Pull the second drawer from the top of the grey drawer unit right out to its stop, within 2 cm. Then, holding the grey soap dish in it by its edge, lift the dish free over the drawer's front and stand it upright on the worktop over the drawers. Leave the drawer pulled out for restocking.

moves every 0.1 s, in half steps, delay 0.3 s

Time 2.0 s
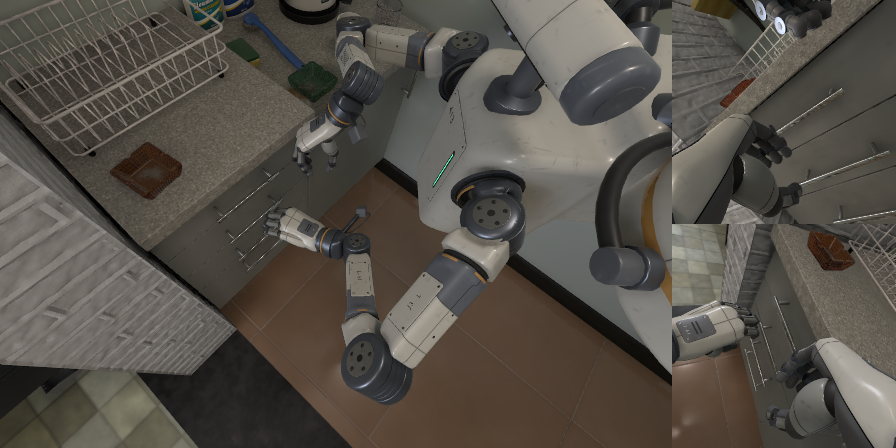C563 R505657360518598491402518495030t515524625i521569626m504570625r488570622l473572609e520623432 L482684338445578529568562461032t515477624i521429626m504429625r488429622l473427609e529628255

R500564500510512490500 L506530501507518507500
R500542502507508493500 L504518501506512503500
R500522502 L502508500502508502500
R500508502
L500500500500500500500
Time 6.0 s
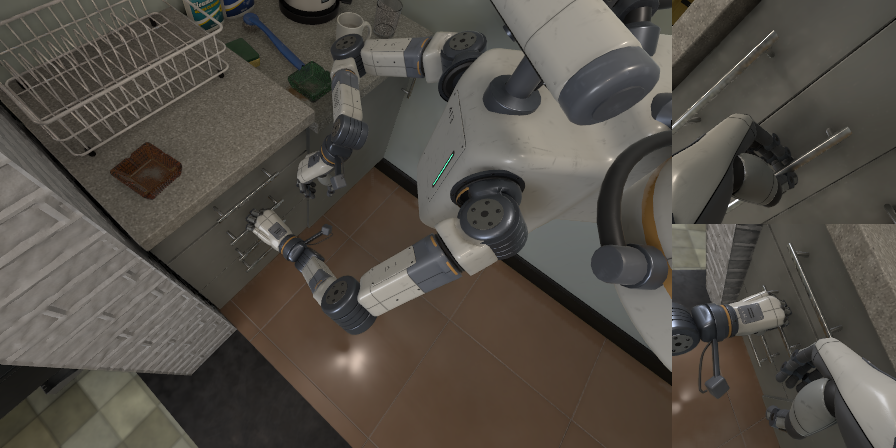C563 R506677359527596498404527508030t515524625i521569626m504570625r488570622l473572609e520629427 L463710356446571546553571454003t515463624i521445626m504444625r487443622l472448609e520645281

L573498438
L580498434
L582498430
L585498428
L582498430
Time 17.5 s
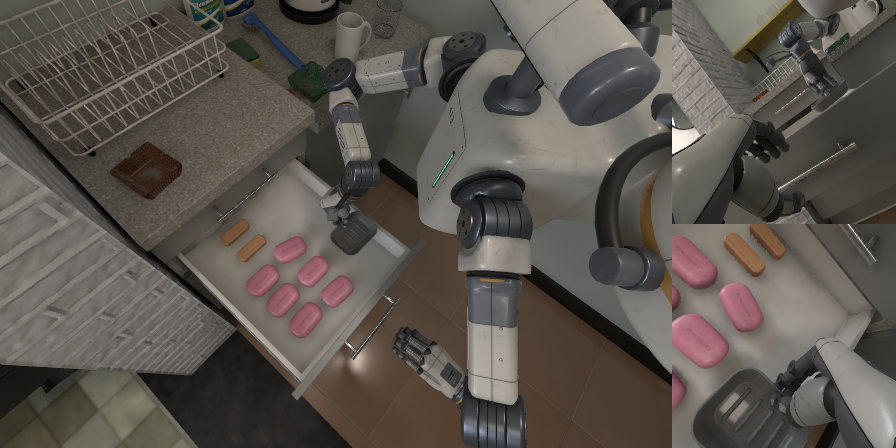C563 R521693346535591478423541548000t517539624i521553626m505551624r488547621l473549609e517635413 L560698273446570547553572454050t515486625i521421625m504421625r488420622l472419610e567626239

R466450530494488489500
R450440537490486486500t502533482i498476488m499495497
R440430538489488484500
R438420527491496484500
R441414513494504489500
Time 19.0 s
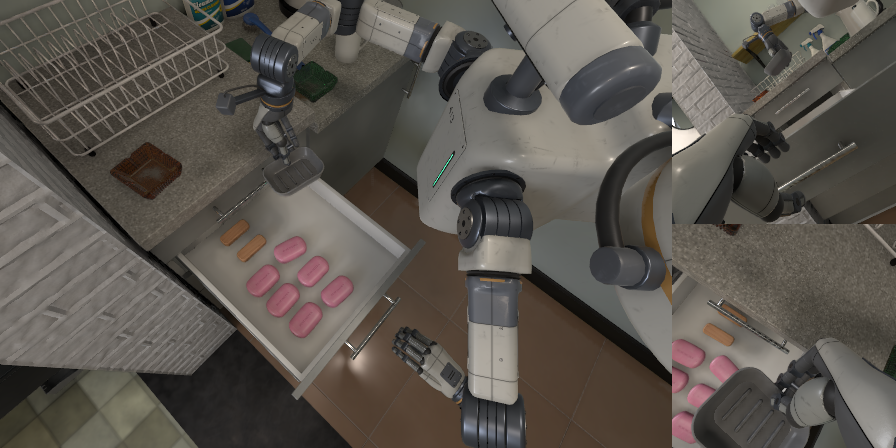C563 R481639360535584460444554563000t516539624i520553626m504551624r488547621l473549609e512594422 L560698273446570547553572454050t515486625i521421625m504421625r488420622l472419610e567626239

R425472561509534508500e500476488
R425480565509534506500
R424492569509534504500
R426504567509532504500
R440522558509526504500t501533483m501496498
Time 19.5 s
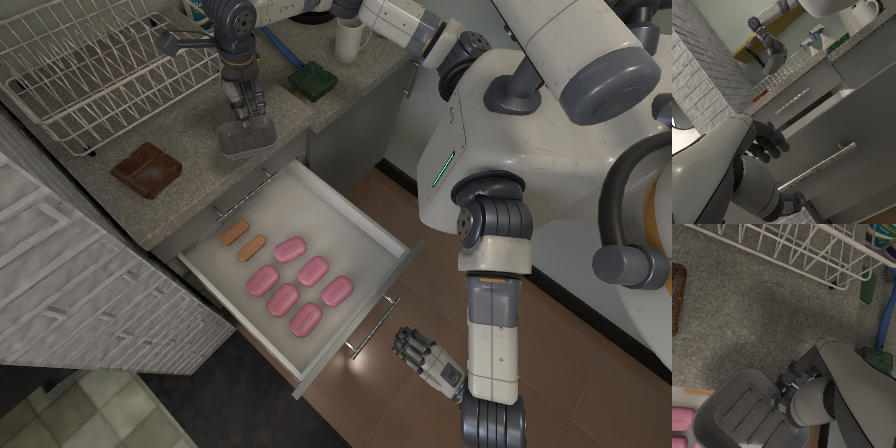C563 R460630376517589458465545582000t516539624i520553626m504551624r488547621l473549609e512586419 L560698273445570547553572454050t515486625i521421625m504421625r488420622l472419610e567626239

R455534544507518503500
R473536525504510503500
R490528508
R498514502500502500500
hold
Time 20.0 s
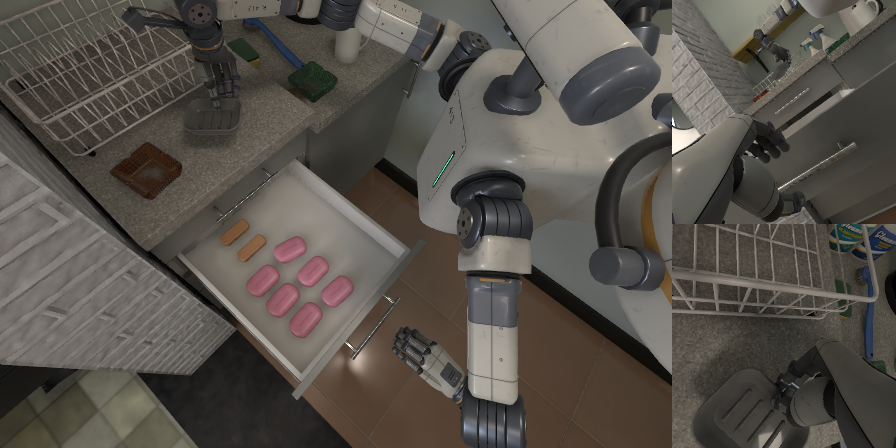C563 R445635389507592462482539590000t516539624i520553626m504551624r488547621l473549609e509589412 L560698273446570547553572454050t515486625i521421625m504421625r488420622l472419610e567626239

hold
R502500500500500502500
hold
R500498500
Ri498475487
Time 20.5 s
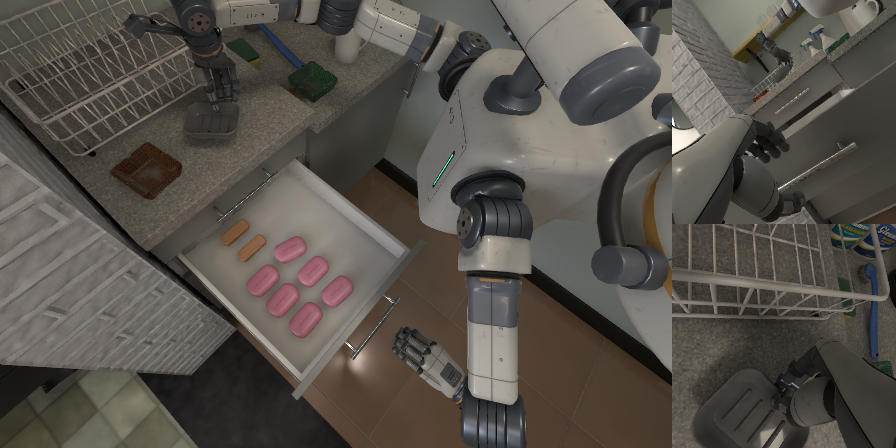C563 R445637389506592462483538591000t516539624i520553626m504551624r488547621l473549609e509590412 L560698273446570547553572454050t515486625i521421625m504421625r488420622l472419610e567626239

R500502500
R500506500
R500508500
R500508500
R500510500
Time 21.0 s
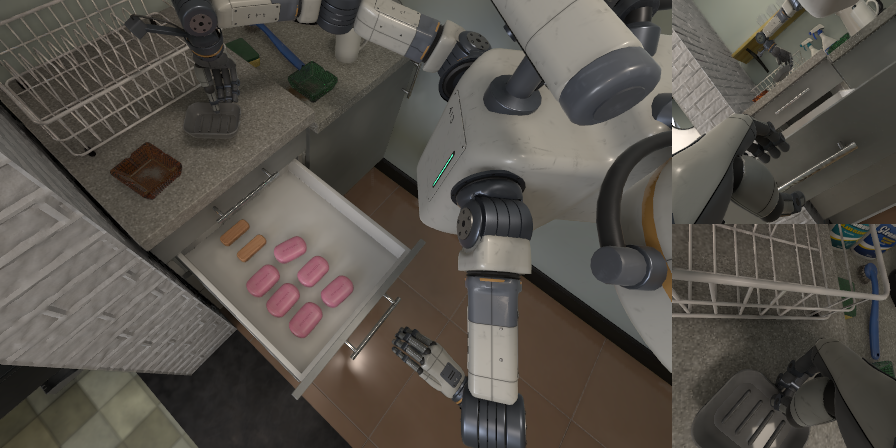C563 R445638389506592462483538591000t516539624i521552626m504551624r488548622l473549609e509590413 L560698273446570547553572454050t515486625i521421625m504421625r488420622l472419610e567626239

R500510500
R500510500
R502510500
R502510500
R500510500
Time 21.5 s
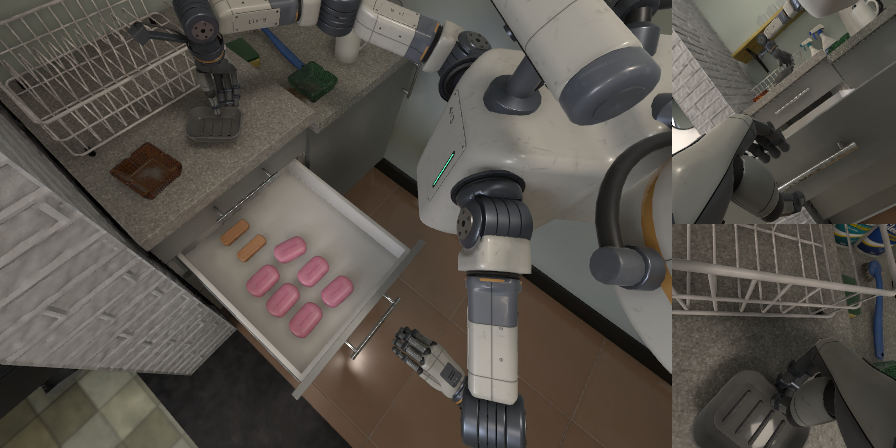C563 R445641389506592462483538591000t516539624i521552626m504551624r488548622l473549609e509592413 L560698273446570547553572454050t515486625i521421625m504421625r488420622l472419610e567626239

R500510500
R500510500
R500510502
R500510502
R500510500
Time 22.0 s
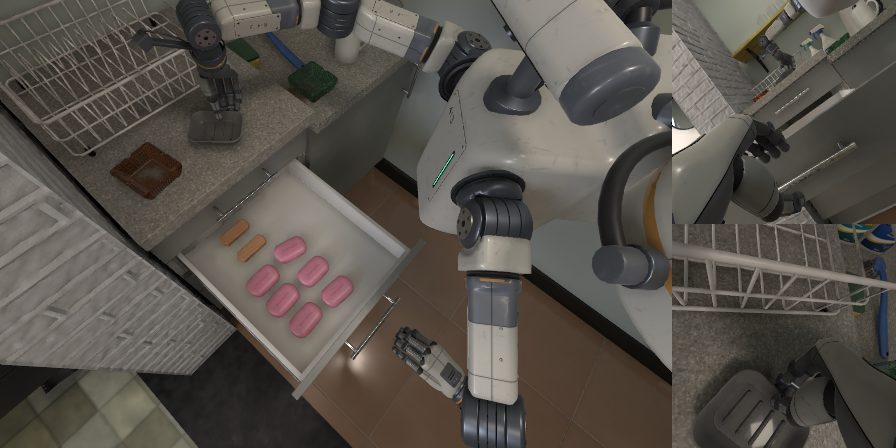C563 R445644389506592462483538591000t516539624i521552626m504551624r488548622l473549609e509593414 L560698273446570547553572454050t515486625i521421625m504421625r488420622l472419610e567626239

R500510500
R500498500m500496499
hold
hold
hold
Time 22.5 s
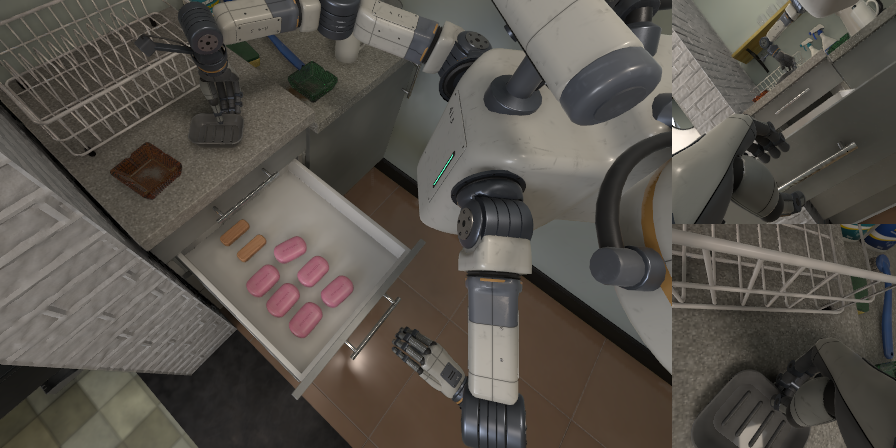C563 R445646390505592462483538591000t516539624i521552626m504551624r487548622l473549609e509594414 L560698273445570547553572454050t515486625i521421625m504421625r488420622l472419610e567626239

R500500500
hold
Rt501532484i497477488
Rt500516494i499489495m500498499r500498499
R500498500t500499500i500501500m500501500r500501500
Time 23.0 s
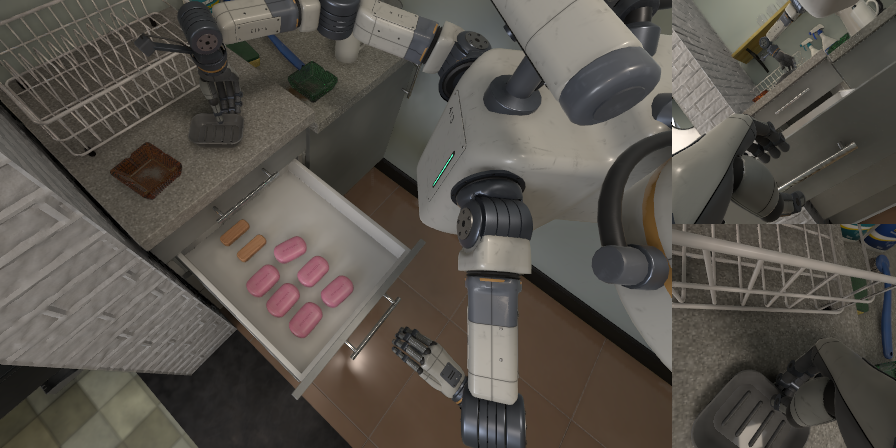C563 R445646389505592462482539591000t516539624i521552626m504551625r487548622l473549609e509594414 L560698273446570547553572454050t515486625i521421625m504421625r488420622l472419610e567626239

Rt500498500i500502500m500503500r500503500l500503500
R500496500t500496500i500504500m500505500r500505500l500505500
Rt499490499i500513500m500513500r500519501l500516500
R500496500t499488500i500513499m500513501r500516500l500518500
Rt499492500i499511499r501510499l500514500
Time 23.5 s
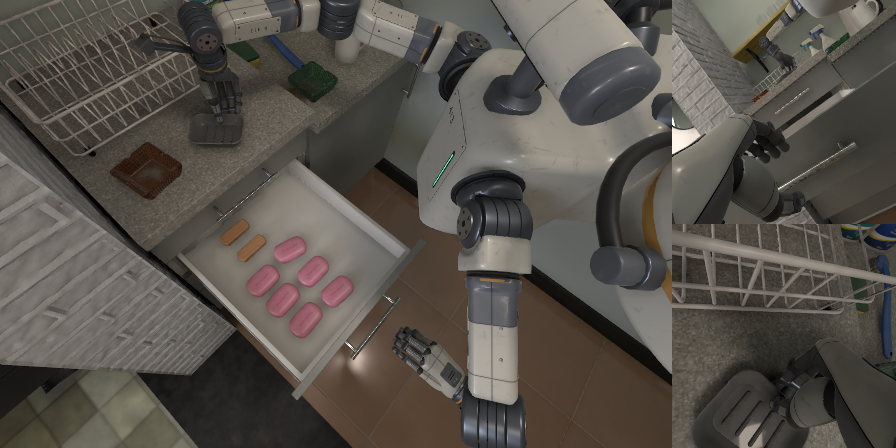C563 R445645389506592462483539591004t516536624i522555626m504554625r487551622l473552609e509594414 L560698273446570547553572454050t515486625i521421625m504421625r488420622l472419610e567626239

R500496500i499504499r500504499l500507500
R500492500m500502500
R500486502r500502500
R499474504502500500500t500489500i500511500m500513499r500511500l500512500
R499460508504500501500m500512500r500511500
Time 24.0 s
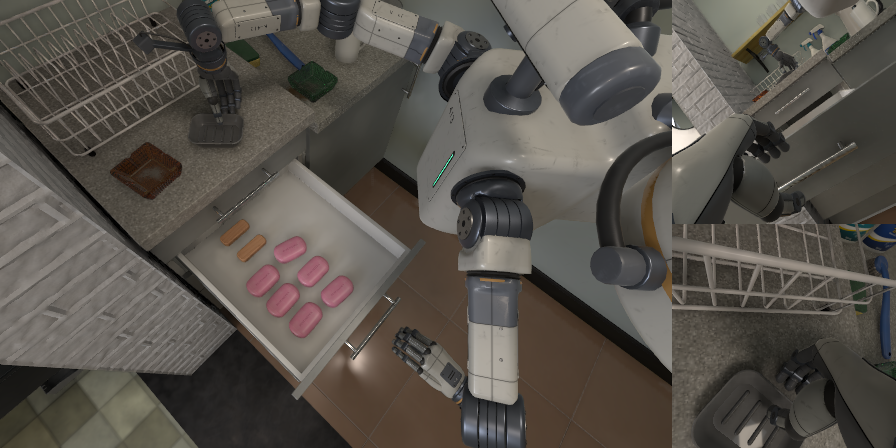C563 R445644389506592462482539591027t515525624i521568625m504567626r487567622l472570609e509593414 L560698273446570547553572454050t515486625i521421625m504421625r488420622l472419610e567626239

R499444508508500501500r500510500
R498430510512500500500
R499430508514500503500r500502500
R499438506512500502500
R499454504510500502500
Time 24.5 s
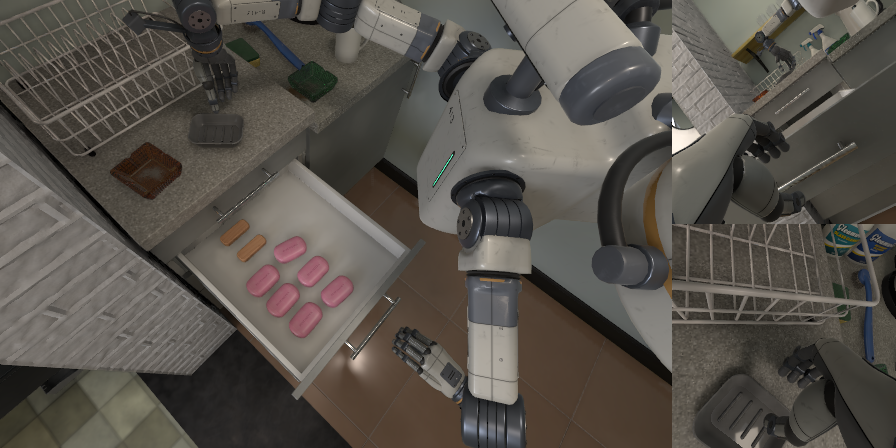C563 R444632392505594467482533593049t515515624i521579625m504579625r487579622l472581609e509587410 L560698273446570547553572454050t515486625i521421625m504421625r488420622l472419610e567626239

R500472502508500501500
R500486502
hold
hold
hold
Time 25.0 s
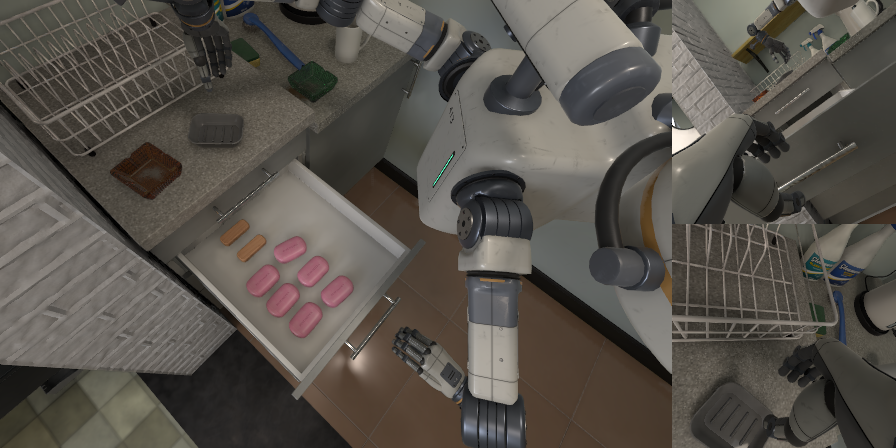C563 R444621393503597475482525595049t515514624i521579625m504579625r487580622l472581609e510581405 L560698273446570547553572454050t515486625i521421625m504421625r488420622l472419610e567626239

hold
hold
hold
hold
hold
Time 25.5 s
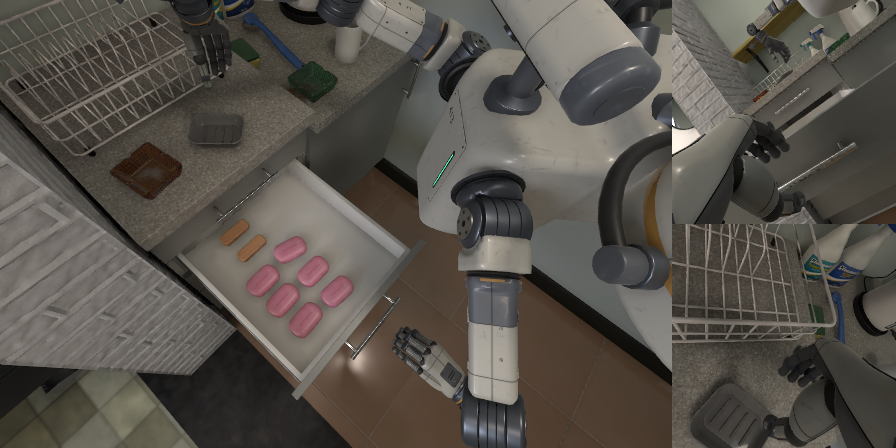C563 R444621393503597475482525595049t515514624i521579625m504579625r487580622l472581609e510581405 L560698273446570547553572454050t515486625i521421625m504421625r488420622l472419610e567626239

hold
hold
hold
hold
hold
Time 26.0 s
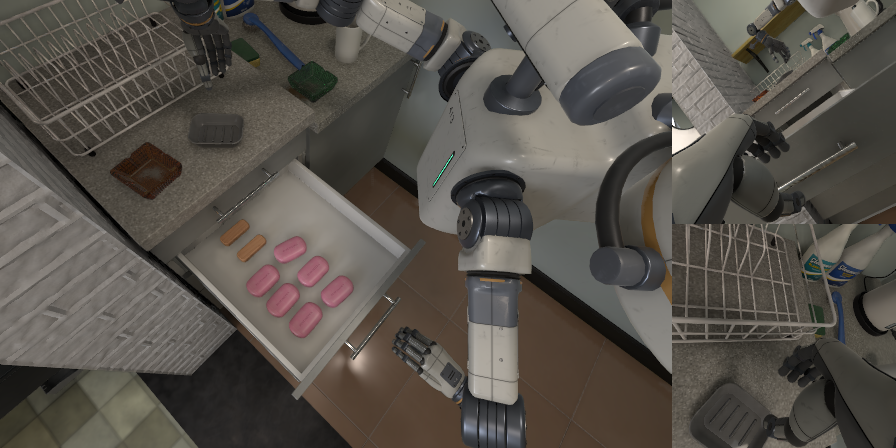C563 R444621393503597475482526595049t515514624i521579625m504579625r487580622l472581609e510581405 L560698273446570547553572454050t515486625i521421625m504421625r488420622l472419610e567626239

hold
hold
hold
hold
hold
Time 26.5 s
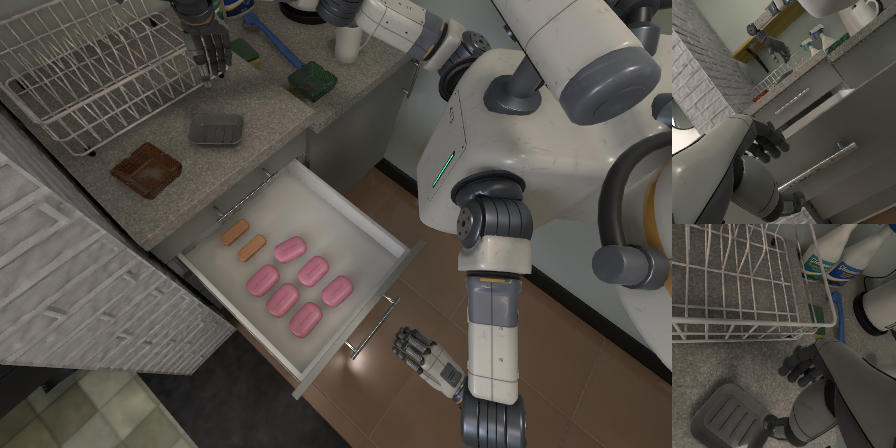C563 R444621393503597475482526595049t515514624i521579625m504579625r487580622l472581609e510581405 L560698273446570547553572454050t515486625i521421625m504421625r488420622l472419610e567626239

done
